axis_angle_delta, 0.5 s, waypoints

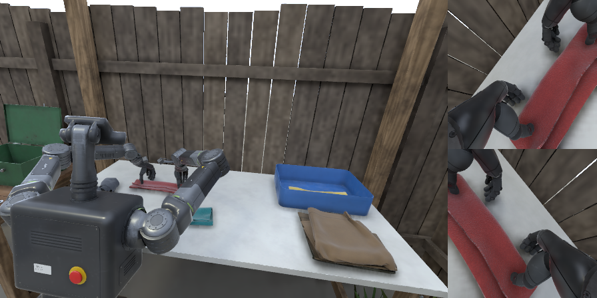R 640 -65 20, -12 -4 -99, 93 33 -13, 54, tips 15 12 125, 21 81 125, 4 81 125, -12 81 122, -28 84 109. L 645 134 20, -12 5 -99, -92 38 13, 54, tips 15 -12 124, 21 -81 125, 4 -81 126, -13 -82 122, -28 -83 109. Base. Camera -365 -456 641, 93 12 -35, 15 -99 4

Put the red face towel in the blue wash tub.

right position: -0.1 0.0 -0.4; gripper: 4.5; thumb: 0.0 0.5 -0.1; index: 0.0 -0.5 0.0; middle: 0.0 -0.5 0.0; ring: 0.0 -0.5 0.0; little: 0.0 -0.6 0.0
left position: -0.1 0.0 -0.4; gripper: 4.4; thumb: 0.0 -0.5 0.0; index: 0.0 0.5 0.0; middle: 0.0 0.5 0.0; ring: 0.0 0.5 0.0; little: 0.0 0.7 0.0
base: 0.0 0.0 0.0
